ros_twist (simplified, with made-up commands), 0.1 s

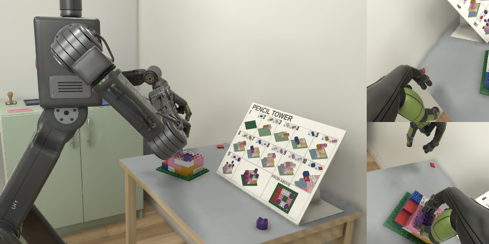R 366 117 108, -1 0 -100, 78 62 0, 24, tips 15 26 124, 23 63 125, 5 66 125, -10 40 60, -21 40 54. L 422 318 144, 1 0 -100, -100 10 -1, 46, tips 15 -16 124, 23 -77 126, 6 -77 125, -10 -40 66, -21 -39 59. Base. Camera 68 -1175 549, 24 94 -26, 97 -24 3

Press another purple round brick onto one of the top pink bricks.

right_twist: {linear: {x: 0.007, y: 0.000, z: -0.015}, angular: {x: 0.00, y: 0.00, z: 0.00}}
right_gripper: {position: 0.009}
right_thumb: {thumb_x: 0.000, thumb_y: 0.000, thumb_z: 0.000}
right_index: {index_x: 0.000, index_y: 0.000, index_z: 0.000}
right_middle: {middle_x: 0.000, middle_y: 0.000, middle_z: 0.000}
right_ring: {ring_x: 0.001, ring_y: 0.010, ring_z: -0.016}
right_little: {little_x: -0.001, little_y: 0.005, little_z: -0.012}
left_twist: {linear: {x: 0.000, y: 0.000, z: 0.000}, angular: {x: 0.00, y: 0.00, z: 0.00}}
left_gripper: {position: 0.046}
left_thumb: {thumb_x: 0.000, thumb_y: 0.000, thumb_z: 0.000}
left_index: {index_x: 0.000, index_y: 0.000, index_z: 0.000}
left_middle: {middle_x: 0.000, middle_y: 0.000, middle_z: 0.000}
left_ring: {ring_x: 0.000, ring_y: 0.000, ring_z: 0.000}
left_little: {little_x: 0.000, little_y: 0.000, little_z: 0.000}
cmd_vel: {linear: {x: 0.000, y: 0.000}, angular: {z: 0.00}}
